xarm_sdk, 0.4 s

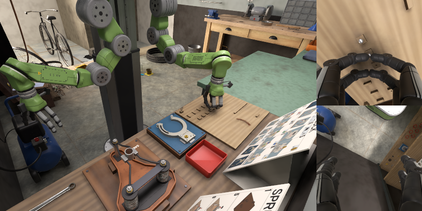R 69 -525 845, 0 0 -100, 87 50 0, 126, tips 18 -74 147, 18 74 147, -18 74 147, -18 -74 147. L 491 159 825, 0 0 -100, 86 -51 0, 2, tips 19 9 132, 18 -8 132, -18 -7 131, -18 7 131. Base. Camera 838 -564 1365, -59 57 -58, 69 72 1
right.set_servo_cartesian([69.1, -524.7, 844.8, -179.9, -0.2, 120.0])
right.set_gripper_position(850)
right.move_thumb(18.4, -73.8, 146.7)
right.move_index(18.4, 73.7, 146.7)
right.move_middle(-18.4, 73.7, 146.7)
right.move_ring(-18.4, -73.7, 146.7)
left.set_servo_cartesian([490.6, 159.2, 824.7, 179.9, -0.2, 59.2])
left.set_gripper_position(13)
left.move_thumb(18.7, 9.4, 131.7)
left.move_index(18.4, -8.5, 132.2)
left.move_middle(-18.4, -6.8, 131.3)
left.move_ring(-18.4, 7.0, 131.3)
base.move(0.0, 0.0, 0.0)

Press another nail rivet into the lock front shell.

right.set_servo_cartesian([69.2, -524.7, 844.8, -179.9, -0.2, 120.0])
left.set_servo_cartesian([491.6, 157.2, 836.1, 180.1, 0.3, 59.7])
left.set_gripper_position(0)
left.move_thumb(18.7, 5.0, 128.8)
left.move_index(18.4, -1.2, 128.2)
left.move_middle(-18.4, -1.4, 128.2)
left.move_ring(-18.4, 1.6, 128.1)
base.move(0.0, 0.1, 0.0)
